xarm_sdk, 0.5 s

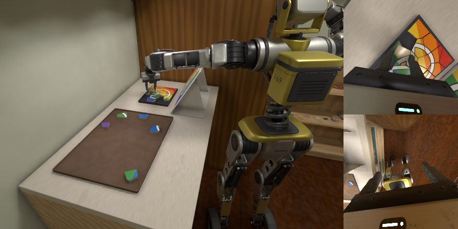R 321 -117 1258, 0 0 -100, 0 -100 0, 110. L 475 572 916, 32 6 -95, 21 -98 0, 43. Base. Camera -667 501 1441, 84 -5 -54, -6 -100 0
right.set_servo_cartesian([320.7, -117.4, 1257.6, -179.9, 0.1, -0.1])
right.set_gripper_position(850)
left.set_servo_cartesian([474.6, 571.6, 916.4, 179.8, -18.8, 12.2])
left.set_gripper_position(335)
base.move(0.0, 0.0, 0.0)

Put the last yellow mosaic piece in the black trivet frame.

right.set_servo_cartesian([320.6, -117.6, 1257.6, -179.9, 0.1, -0.1])
left.set_servo_cartesian([517.0, 568.0, 906.0, 180.3, -18.9, -0.2])
left.set_gripper_position(260)
base.move(-0.2, 0.0, 0.0)
